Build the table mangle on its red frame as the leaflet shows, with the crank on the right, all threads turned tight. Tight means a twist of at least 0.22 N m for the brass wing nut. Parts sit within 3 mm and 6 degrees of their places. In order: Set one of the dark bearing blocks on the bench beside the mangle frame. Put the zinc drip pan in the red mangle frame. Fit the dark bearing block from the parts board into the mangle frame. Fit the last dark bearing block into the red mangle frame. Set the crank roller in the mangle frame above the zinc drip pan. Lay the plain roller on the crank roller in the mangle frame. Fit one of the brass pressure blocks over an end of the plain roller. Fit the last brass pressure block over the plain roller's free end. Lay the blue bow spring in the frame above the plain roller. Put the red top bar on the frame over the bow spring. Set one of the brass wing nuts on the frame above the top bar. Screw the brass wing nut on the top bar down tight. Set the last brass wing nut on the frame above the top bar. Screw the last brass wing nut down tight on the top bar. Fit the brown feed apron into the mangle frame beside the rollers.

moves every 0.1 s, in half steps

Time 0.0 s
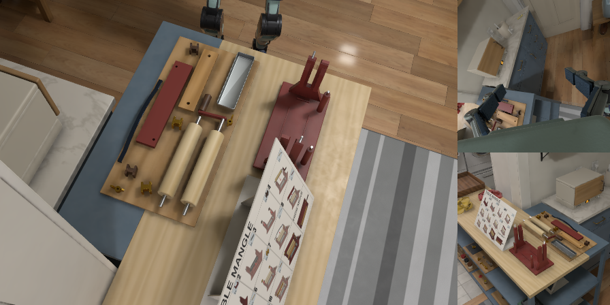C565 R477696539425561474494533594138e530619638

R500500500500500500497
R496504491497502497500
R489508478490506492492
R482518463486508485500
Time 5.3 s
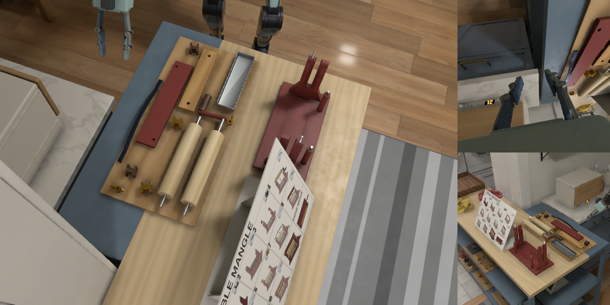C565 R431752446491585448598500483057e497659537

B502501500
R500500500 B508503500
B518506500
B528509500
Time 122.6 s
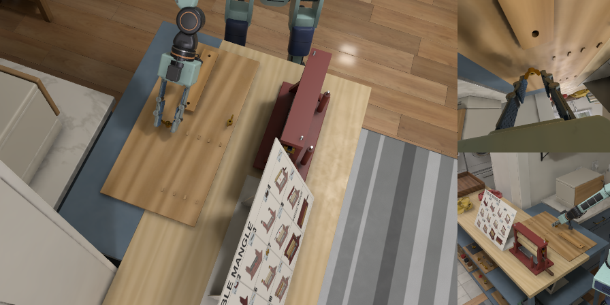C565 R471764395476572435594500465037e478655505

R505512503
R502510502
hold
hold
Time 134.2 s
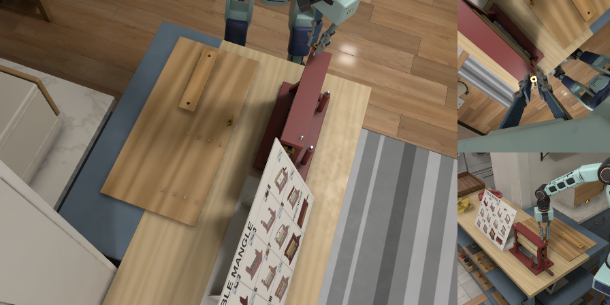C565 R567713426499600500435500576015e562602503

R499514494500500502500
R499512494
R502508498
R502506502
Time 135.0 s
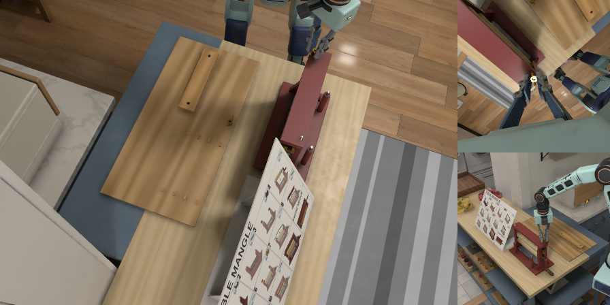C565 R567717425499600500435499576015e562603501

hold
R500504498500544500500
R500504498498588500500
R500504498498602500500e519502502
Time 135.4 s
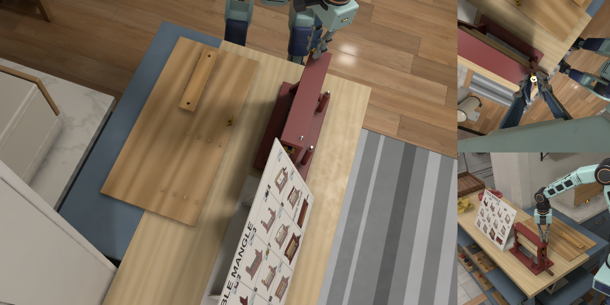C565 R567717425499600500463499593015e563603501

R500504498498602500500
R502504498498606500500
R501504496500604500510
R501504496500604500504
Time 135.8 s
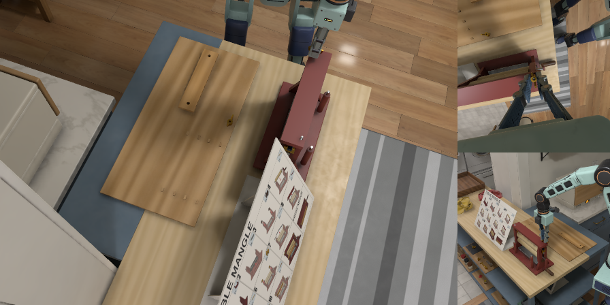C565 R567717425499600500529500596015e566604501

R499504496498606502500
R500502500498606500500
R500500500498604500500
R499498496498604500500
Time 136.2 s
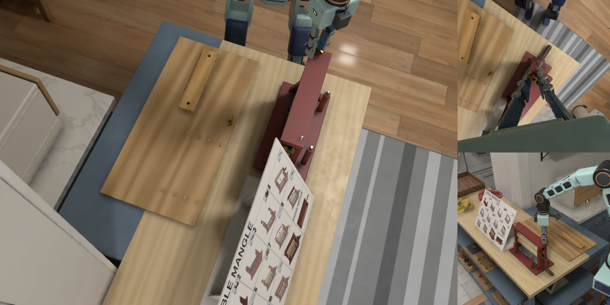C565 R567718425499600500593501537019e568604501

R499498496500604500500
R500500498500602500500
R498500498498604500500e520502500
R498500498498604500500
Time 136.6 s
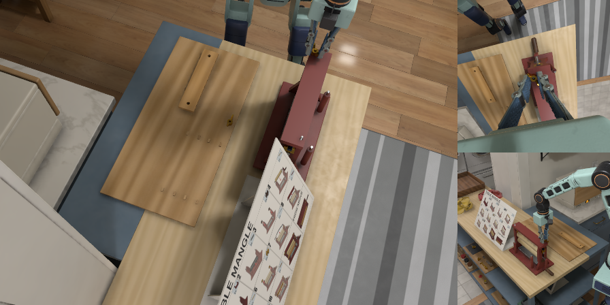C565 R567718425499600500592501461019e572604501

R498500500500604500500
R498500498500604500500
R498500500500602502500
R500500500500604502500
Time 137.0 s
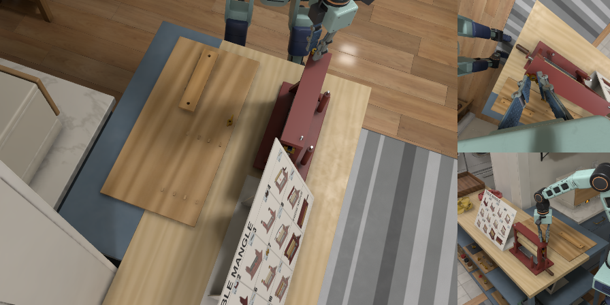C565 R567718425499600500538501407019e575605501

R500500500498598500500
R502500500498560500500
R502500500500520500500
hold
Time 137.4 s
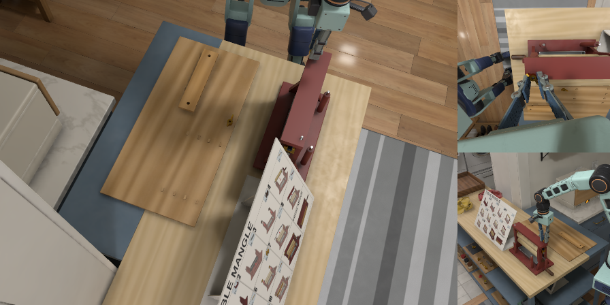C565 R567718425499600500491500400019e578605501

hold
R502500500500452500533
R502500500500406500500
R500500500500392500500
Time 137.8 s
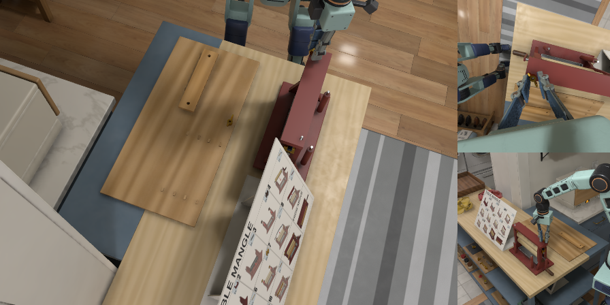C565 R567718425498600500526500404026e576605501

R500500502502392500500
R500500502502388500500
R500500500502390498500e488498501
R500500500500392498500
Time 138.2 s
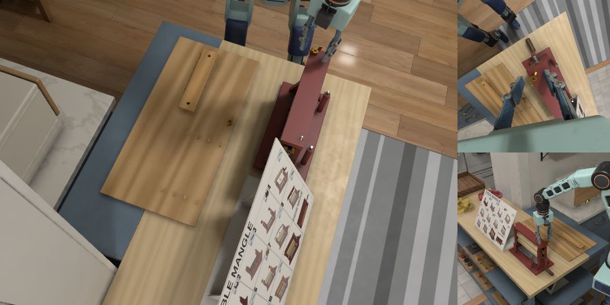C565 R567718425499600500589501454052e572604501

R502500500500390500500
R500500500500388500500
R500500500502390500500
R500500500502390500500
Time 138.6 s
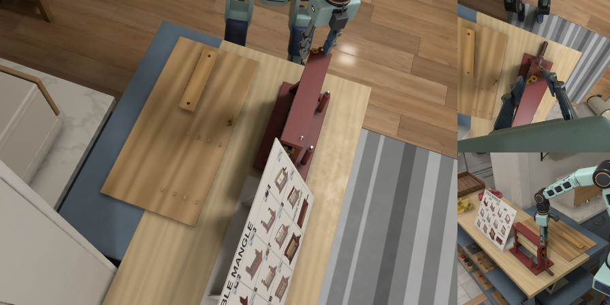C565 R567718425499600500593501535052e568604501

R500500500500390500500
R500500500500390500500
R500500500502396500467
R500500500502414500500
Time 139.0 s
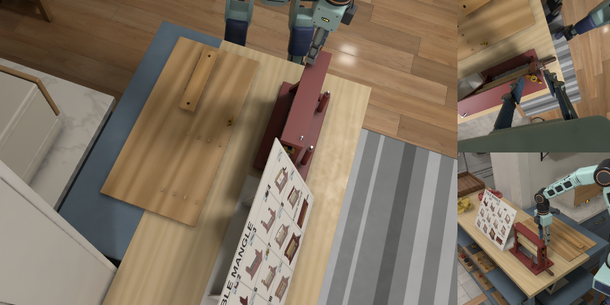C565 R567718425499600500545501589052e565604501

R500500500500444500500
R498500500500490500500
R500500500500538500500
R500500498498576500500
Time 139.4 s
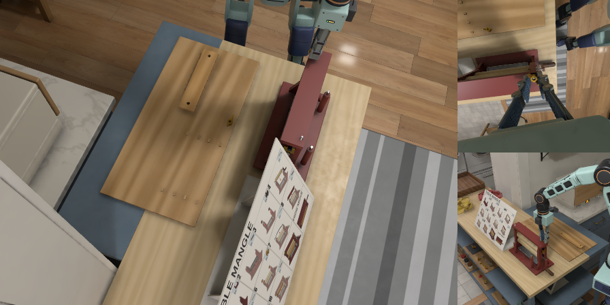C565 R567718425499600500521500598019e565604501

R500500500498600500500e519500502
R500500498500608500500
R502500498500610500500
R500500498498610500500
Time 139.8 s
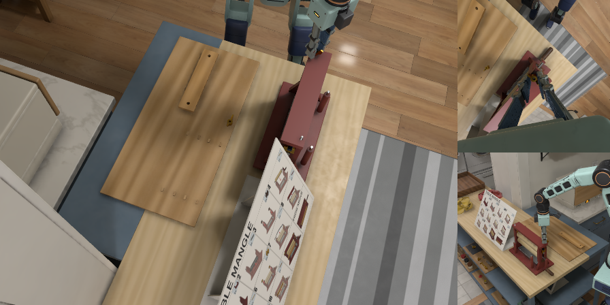C565 R567718425499600500587501549019e568604501

R500500498498610500500
R500500498500612500500
R500500498500610500500
R498500500498608502500
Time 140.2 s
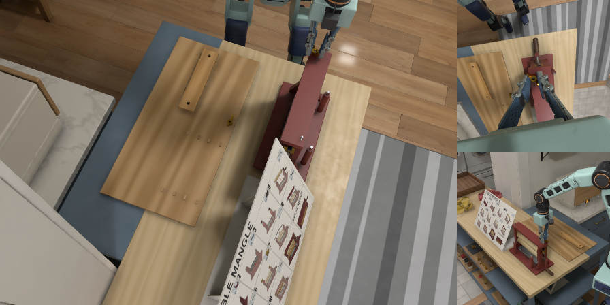C565 R567718425499600500595501468019e571604501

R498500500498610502500
R500500500500610500500
R500500500500608500500e523506501
R500500500498612500500
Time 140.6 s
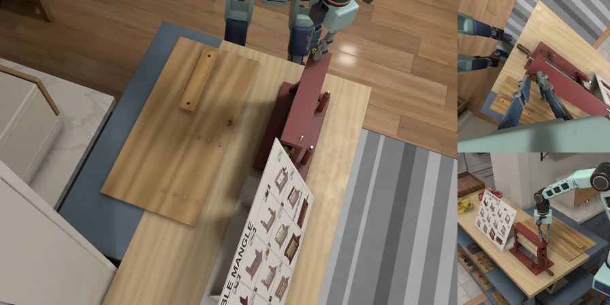C565 R567718425499600500549501413019e575605501

R500500500498602500500
R500500500500564500500
R502500500500522500500
hold
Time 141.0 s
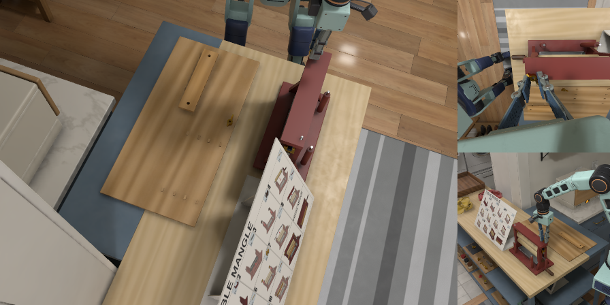C565 R567718425499600500491500400019e578605501

hold
R502500500500454500533
R502500500500406500500
R498500500502392500500
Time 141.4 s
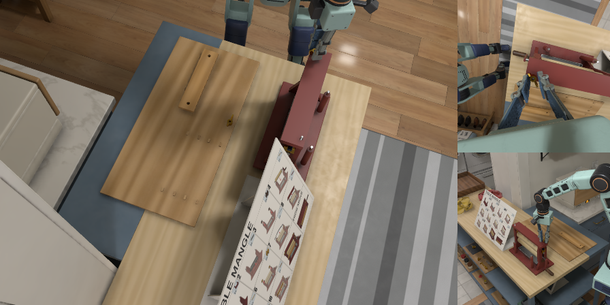C565 R568718425499600500516500401021e575605502

R498500500502392500500
R500500500500392500500
R500500500500392500500
R500500500502392500500
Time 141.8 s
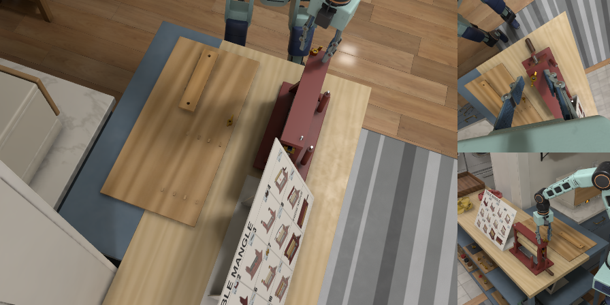C565 R567718425498600500589501454052e571604501

R500500500502390500500
R500500500502392500500e492498500
R500500500502392500500
R502500500502390500500
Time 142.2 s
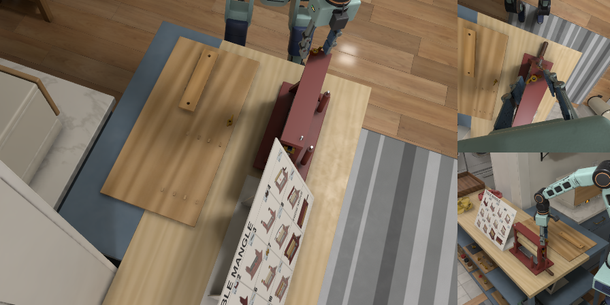C565 R567718425498600500597502525052e569604501

R498500500500390498500
R498500500500392498500
R500500500500396500467
R502500500500414500500
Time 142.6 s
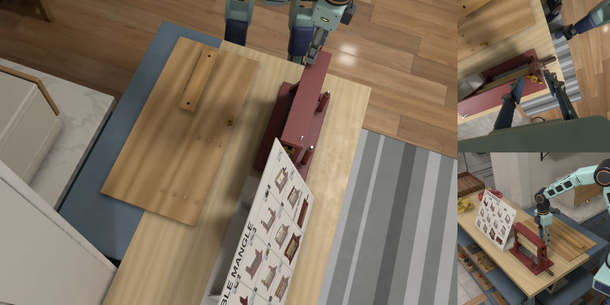C565 R567718425499600500546501589052e565603501

R500500500502442500500
R498500500500490500500
R500500500500538500500
R502500500500576500500
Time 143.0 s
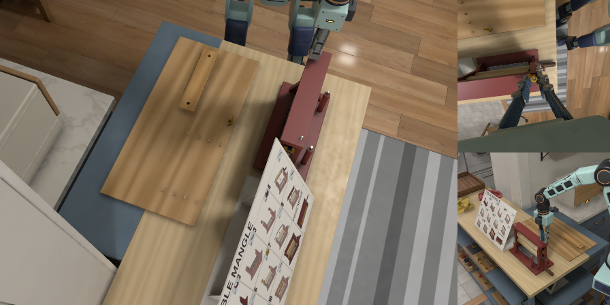C565 R567718425499600500521501598019e565603501

R502500500500598500500
R502500498498608500500e520502500
R500500498498612500500
R500500498500610500500
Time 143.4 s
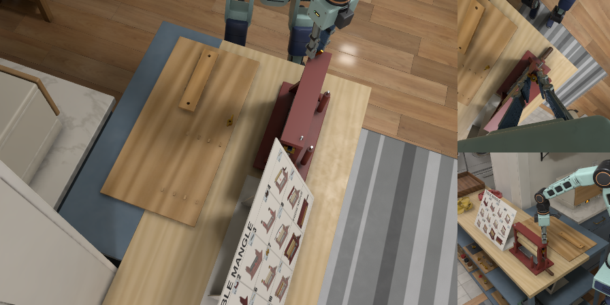C565 R567718425499600500582501557019e568604501

R498500498500608500500
R500500498500610500500
R500500500498610502500
R498500500498608502500
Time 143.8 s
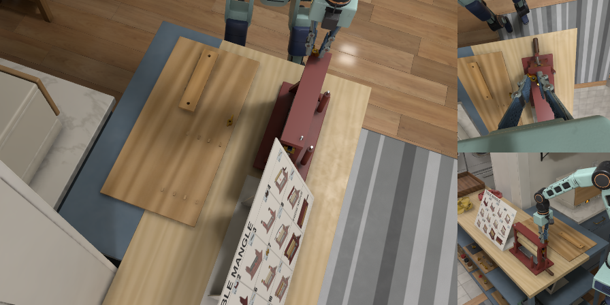C565 R567718425499600500597501478019e571604501

R498500500500608500500
R500500500500612500500
R500502500498610500500e523504501
R500502500498612500500
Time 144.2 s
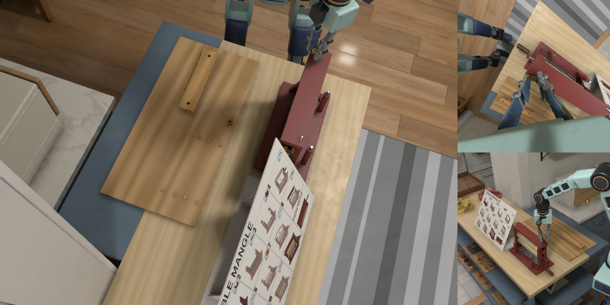C565 R567718425499600500540501408019e575605501

R500500500500602500500
R500500500500564500500
hold
hold
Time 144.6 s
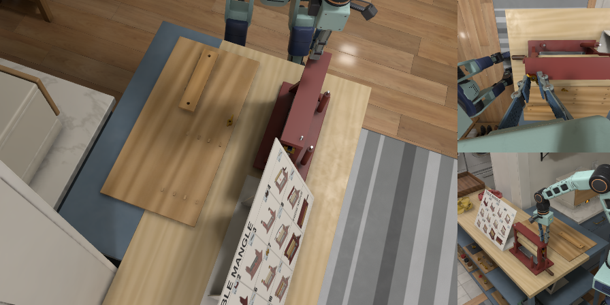C565 R567718425499600500492500400019e578605501

R502500500500500500500
hold
hold
R500500498500454500533
R500500498500408500500
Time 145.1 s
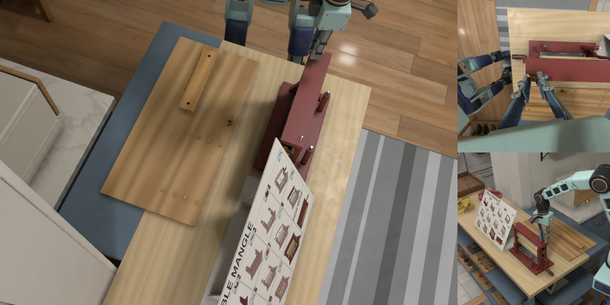C565 R567718425499600500505500400021e577605501

R498500500500392500500
R500500502502392500500
R500500500502388500500
R500500500500388500500
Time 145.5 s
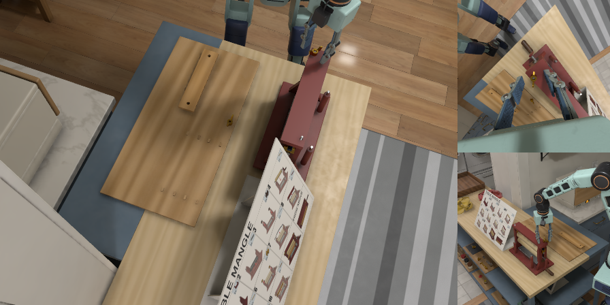C565 R567718425499600500571501429052e572604501

R500500500500392500500
R500500500502390500500
R500500500502392500500
R500500500502390498500e492500500
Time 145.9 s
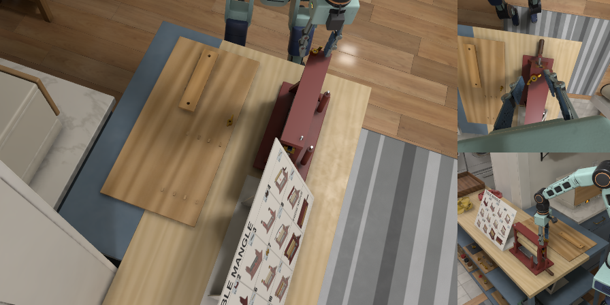C565 R567718425498600500599502516052e569604501

R500500500502392500500
R502500500500388500500
R500500500500392500500
R498498500500394500467
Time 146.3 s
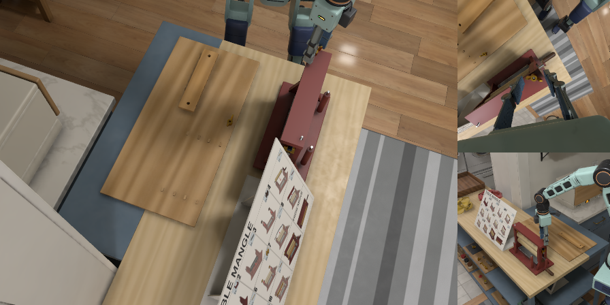C565 R567718425498600500555501583052e566604501

R500500500502412500500
R500500500502442500500
R500500500500490500500
R500500500498538500500
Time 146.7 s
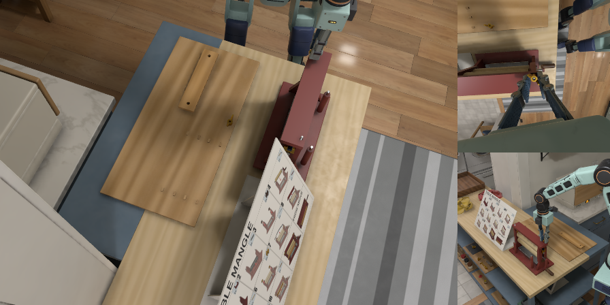C565 R567718425498600500516500599020e565604501

R502500500498576500500
R500500500500600500500
R500500498500608500500
R500500498498608500500
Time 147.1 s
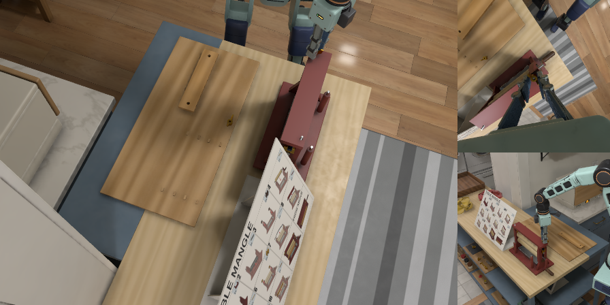C565 R567718425498600500576501566020e567604501

R500500498498608500500e519500502
R500500498498610500500
R500500498500610500500
R500500498500610500500
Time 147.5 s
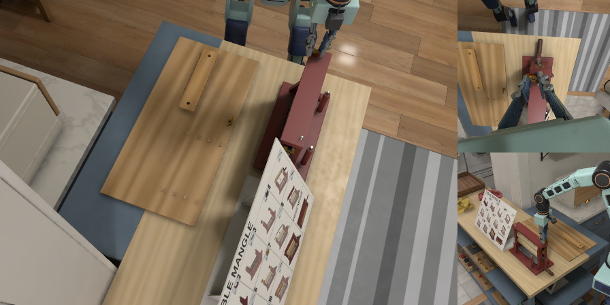C565 R567718425499600500600501498020e570604501

R500500500498608500500
R498500500498608500500
R498502500500608500500
R500502500500610500500
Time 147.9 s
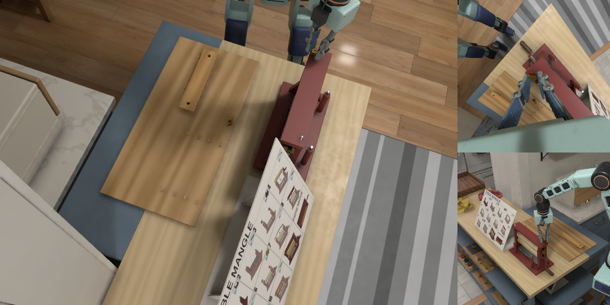C565 R567718425499600500558501419020e573604501

R500500500500610502500e525506503
R500500500500600502500
R502500500498564500500
R502500500498522500500
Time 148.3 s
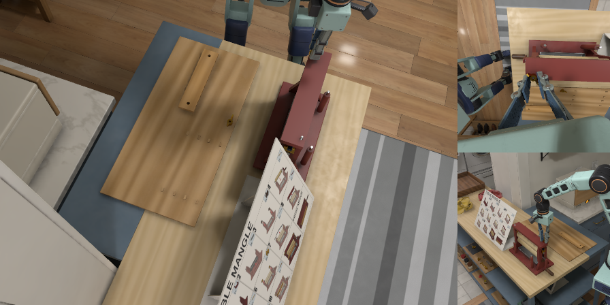C565 R567718425499600500493500400020e577605501

hold
R500500500500500500500
R500500500500492500532
R500500500500454500500
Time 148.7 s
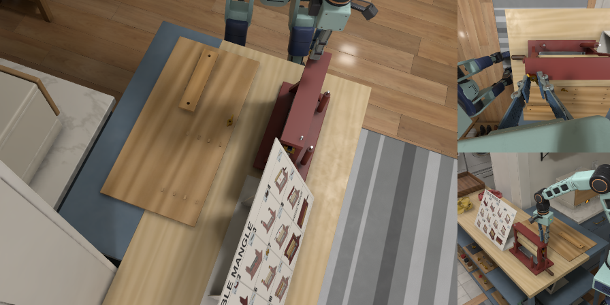C565 R567718425498600500494500400023e577605502

R500500500502412500500
R500500500502394500500
R500500500500390498500
R500500500500390498500
